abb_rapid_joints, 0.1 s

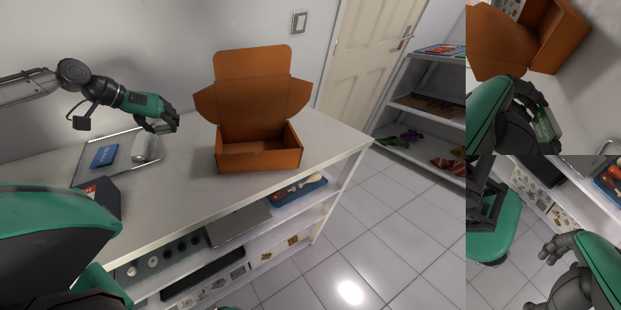R joints 55 78 -47 117 103 -91 -32, 348 -292 895, -36 -30 -88, 20 90 -39, 60, tips 15 9 124, 24 85 125, 6 85 125, -9 41 66, -22 39 59. L joints 76 118 -64 116 122 -51 -68, 401 478 1013, 33 26 -91, -61 79 0, 44, tips 16 -19 124, 21 -78 125, 4 -78 126, -12 -72 122, -28 -85 109. Torso joints 216. Base. Head 32 33. Camera 145 47 1273, 62 44 -65, 52 -85 -8
T_ROB_R: MoveAbsJ [55.2,77.8,-47.3,117.3,102.5,-90.9,-32.2], vmax, fine, tool0;
T_ROB_R: g_MoveTo 60.1;
T_ROB_R: Set_thumb [15.2,9.4,124.4];
T_ROB_R: Set_index [23.5,84.5,125.3];
T_ROB_R: Set_middle [6.1,84.6,125.3];
T_ROB_R: Set_ring [-9.5,40.5,66.0];
T_ROB_R: Set_little [-21.5,39.3,59.2];
T_ROB_L: MoveAbsJ [76.3,118.0,-63.9,115.8,122.0,-51.5,-67.5], vmax, fine, tool0;
T_ROB_L: g_MoveTo 44.1;
T_ROB_L: Set_thumb [15.8,-18.7,124.4];
T_ROB_L: Set_index [20.6,-77.9,125.2];
T_ROB_L: Set_middle [3.7,-77.7,125.9];
T_ROB_L: Set_ring [-12.5,-71.9,121.8];
T_ROB_L: Set_little [-27.7,-85.2,109.1];
Set_torso [215.7];
Set_base [0.0,0.0,0.0];
Set_head [31.5,33.2];

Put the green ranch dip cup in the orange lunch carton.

T_ROB_R: MoveAbsJ [55.3,77.7,-47.3,117.2,102.5,-90.9,-32.2], vmax, fine, tool0;
T_ROB_R: g_MoveTo 60.3;
T_ROB_R: Set_thumb [15.3,9.5,124.4];
T_ROB_R: Set_index [23.3,85.2,125.2];
T_ROB_R: Set_middle [6.1,85.0,125.9];
T_ROB_R: Set_ring [-9.5,40.6,66.2];
T_ROB_R: Set_little [-21.4,39.3,59.3];
T_ROB_L: MoveAbsJ [74.9,116.0,-60.8,121.8,119.5,-50.1,-61.4], vmax, fine, tool0;
T_ROB_L: g_MoveTo 29.2;
T_ROB_L: Set_thumb [15.3,-34.9,121.4];
T_ROB_L: Set_index [20.7,-73.2,125.2];
T_ROB_L: Set_middle [4.2,-67.0,123.2];
T_ROB_L: Set_ring [-12.4,-70.8,121.4];
Set_head [31.4,33.3];
